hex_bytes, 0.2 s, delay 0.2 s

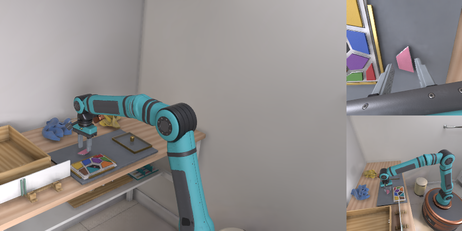R -329 867 1497, 0 100 0, -85 0 52, 42. Base. Camera 916, 4 40 91, 99 -11 0

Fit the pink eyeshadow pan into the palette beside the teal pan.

8018008688008008009D3800800800
